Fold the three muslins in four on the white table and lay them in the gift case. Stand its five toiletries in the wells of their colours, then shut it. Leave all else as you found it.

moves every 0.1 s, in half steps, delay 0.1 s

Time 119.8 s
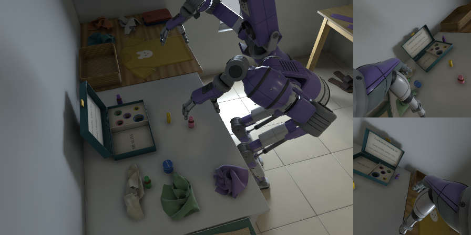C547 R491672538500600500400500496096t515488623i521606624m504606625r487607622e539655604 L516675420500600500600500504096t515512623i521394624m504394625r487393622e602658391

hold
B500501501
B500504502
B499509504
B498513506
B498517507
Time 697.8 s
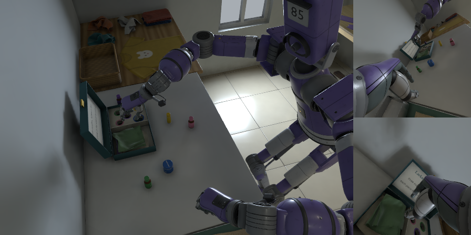C547 R442703442476597508406479474033t515515626i516581628m505545590r490540566e523657505 L516697338480597517575526439013t515473624i515433626m506456574r490460566e614671317

Rt500483497i505514497m502541514
Ri503506498m503524501
hold
hold
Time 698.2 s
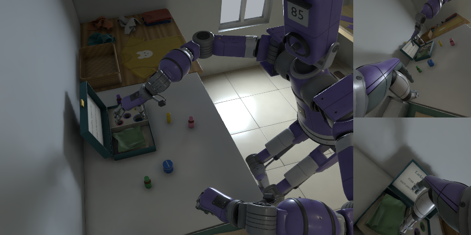C547 R442703442476597508406479474096t515489623i523604625m506601626r490540566e523657505 L516697338480597517575526439013t515473624i515433626m506456574r490460566e614671317

R534496510499488497500t500505501i501495500m500493499
R567494522498476492500t500511501i500490500m500488500e523488572
R581494529499472490500t500515501i500491500m500488500e531486582
R582496527499472490500t500513500i500494498m500488500e534492577
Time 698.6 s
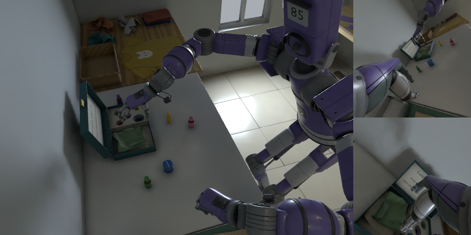C547 R449703444478597506408481466089t515494624i524597627m506599625r490540566e525656512 L516697338480597517575526439013t515473624i515433626m506456574r490460566e614671317

R579498525498470489500t500512500i500493499m500488500e535494571
R575498524498470489500t500513500i500489500m500488500
R575500527500472488500t500506500i500488500m500495500
R574500526500472488500t500504500i500495500m500495500
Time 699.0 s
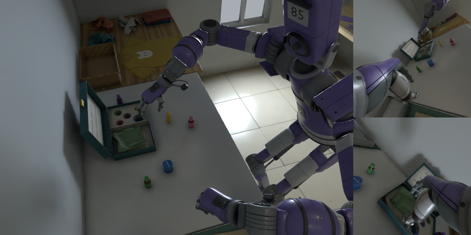C547 R467702449484599500416487447059t515511624i523585625m506583625r490540566e533655528 L516697338480597517575526439013t515473624i515433626m506456574r490460566e614671317

R572502525499470490500t500499500i501500500m500499500
R570506524501470491500t500504500i500499500m500497500
R570512524504470491500t500501500i500498500
R567518525504470491500t500504500i500497500m500497500
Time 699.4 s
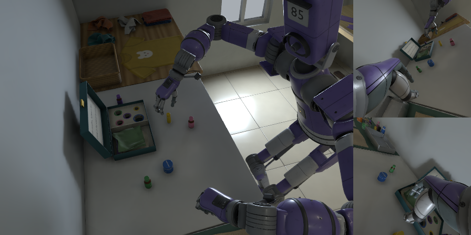C547 R483703455490600498429492430051t515514624i524580625m506580625r490540566e541655539 L516697338480597517575526439013t515473624i515433626m506456574r490460566e614671317

R567526525503470492500t500510499i500494500m500494499r500501498
R566530523503470492500t499500500i500499500m499500500r500500501
R565532525503468492500t500497500i500501500m500502500r500500501e535504530
R559532524503470492500e530500524
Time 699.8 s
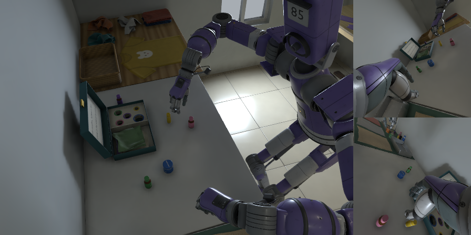C547 R498708460496600499446497416039t515521624i524575625m506575625r490540565e549657546 L516697338480597517575526439013t515473624i515433626m506456574r490460566e614671317

R536520514502482494500
hold
R500502500
hold
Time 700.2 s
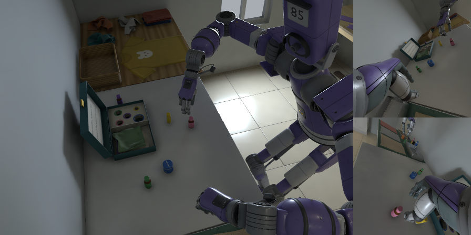C547 R506712464500600500459500409047t515516624i524577625m506578625r490540566e553657549 L516697338480597517575526439013t515473624i515433626m506456574r490460566e614672317

hold
hold
R504516500
R509532501
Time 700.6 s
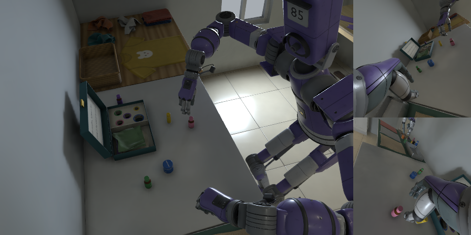C547 R506712463500600500459500409047t515516624i524577625m506578625r490540566e553657549 L516697338480597517575526439013t515473624i515433626m506456574r490460566e614672317

R509538504
R508536503
R504536500
R501538498
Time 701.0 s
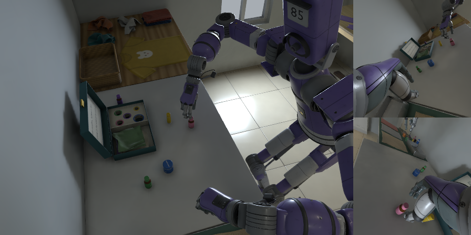C547 R508721464500600500459500409047t515516624i524577625m506578625r490540566e553659550 L516697338480597517575526439013t515473624i515433626m506456574r490460566e614672317

R500538500
R500536500
R500522500
hold
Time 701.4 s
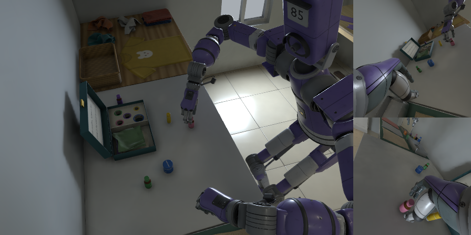C547 R508729464500600500459500409047t515516624i524577625m506578625r490540566e552662549 L516697338480597517575526439013t515473624i515433626m506456574r490460566e614672317

R500500500
hold
Rt500503500i500497500m500498500
Rt500505500i500495500m500495500
Rt500505500i500495500
Rt500504500i500495500m500495500
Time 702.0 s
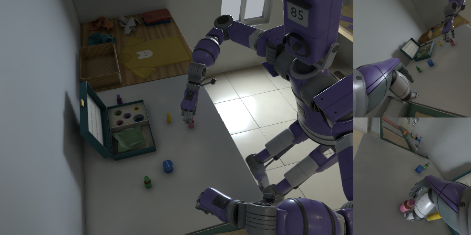C547 R508729464500600500459500409040t515519624i524573625m506574625r490540566e552662549 L516697338480597517575526439013t515473624i515433626m506456574r490460566e614672317

Rt500504500i500495500m500495500
Rt500504500i500495500m500495500
Rt500504500i500495500m500495500
Rt500504500i500495500m500495500
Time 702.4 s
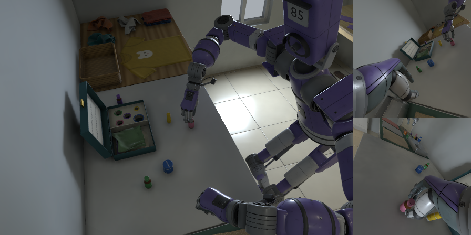C547 R508729464500600500459500409029t515524624i524567626m506568625r490540566e552662549 L516697338480597517575526439013t515473624i515433626m506456574r490460566e614672317

Rt500504500i500495500m500495500
Rt500504500i500494500m500495500
Rt500505500i500494500m500495500
Rt500505500i500494500m500495500
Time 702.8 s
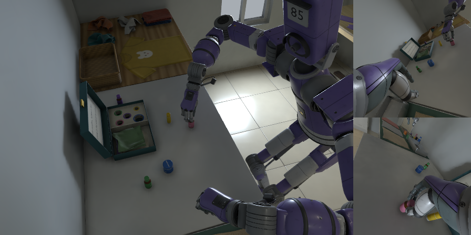C547 R508729464500600500459500409018t515529624i524561626m506562625r490540566e552662549 L516697338480597517575526439013t515473624i515433626m506456574r490460566e614672317

Rt500505500i500494500m500495500
Rt500503499i499498499m500499499
Rt500509497i499496498m500497498r500500498
Rt501515495i498494497m499495497r500500497
